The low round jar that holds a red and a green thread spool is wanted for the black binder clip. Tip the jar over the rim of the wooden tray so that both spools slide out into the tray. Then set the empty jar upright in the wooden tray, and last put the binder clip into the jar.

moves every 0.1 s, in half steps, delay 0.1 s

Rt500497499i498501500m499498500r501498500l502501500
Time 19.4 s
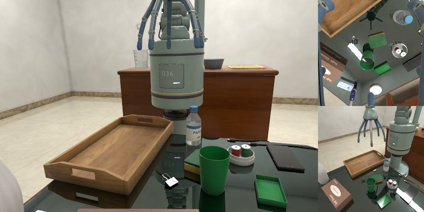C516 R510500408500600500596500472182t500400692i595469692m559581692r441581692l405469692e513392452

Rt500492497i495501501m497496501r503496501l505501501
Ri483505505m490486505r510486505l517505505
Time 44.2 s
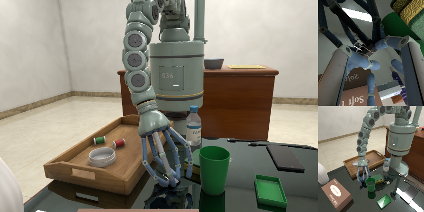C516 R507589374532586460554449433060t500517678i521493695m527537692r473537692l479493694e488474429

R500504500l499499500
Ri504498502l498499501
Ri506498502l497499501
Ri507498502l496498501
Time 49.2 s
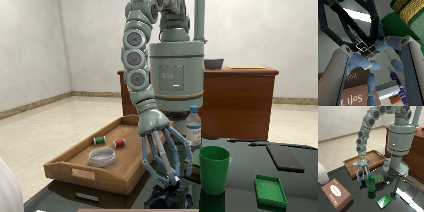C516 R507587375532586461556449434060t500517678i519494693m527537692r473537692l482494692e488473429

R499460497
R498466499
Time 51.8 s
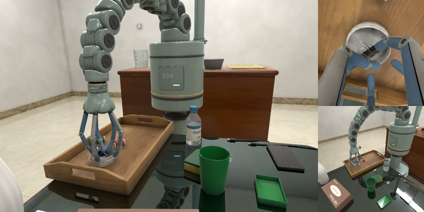C516 R452582401497600494558496419060t500517678i519494693m527537692r473537692l482494692e468461436

hold
R502500501
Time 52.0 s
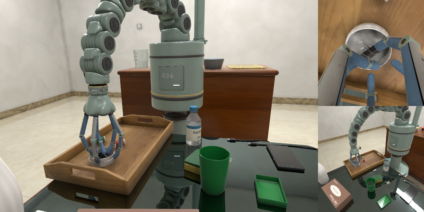C516 R452583402497600493558496419060t500517678i519494693m527537692r473537692l482494692e468463436

hold
hold
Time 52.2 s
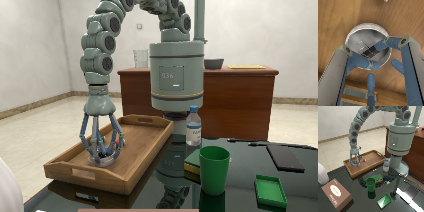C516 R452583402497600493558496419060t500517678i519494693m527537692r473537692l482494692e468463436

Ri508497500l492497500
Ri509497500l493498499
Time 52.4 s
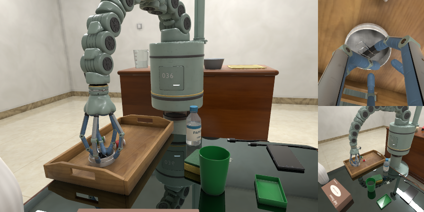C516 R452583402497600493558496419060t500517678i519494693m527537692r473537692l481494692e468463436

R500500500502500501500l493498499
Ri503499500l495498500
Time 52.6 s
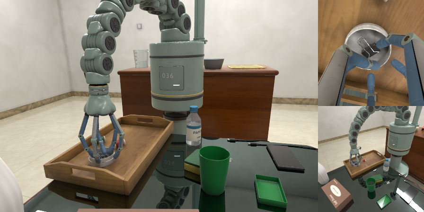C516 R452583402497600493558496419060t500517678i526492693m527537692r473537692l476492692e468463436

Ri499500499l498499500
Ri498501499l500500501
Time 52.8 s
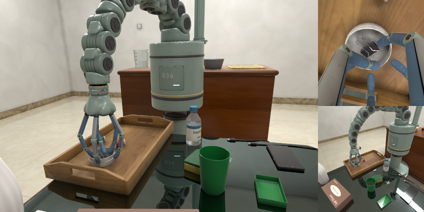C516 R452583402497600494558497419060t500517678i527491693m527537692r473537692l473491691e468463435

Rl501500500
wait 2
R500490500
R500478500i500500499
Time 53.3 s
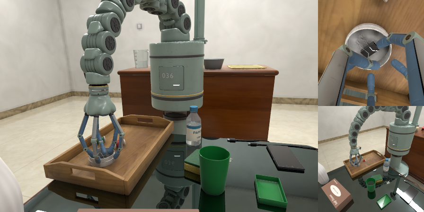C516 R452583402497600494558497419060t500516678i526492692m527537692r473537692l474492692e468463435

R500460500
R500450500i501500500
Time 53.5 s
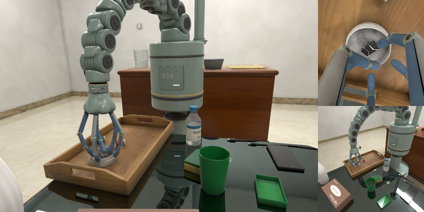C516 R452581402497600494558497419060t500516678i525492692m527537692r473537692l474492692e469461435

R499444497
R499452497
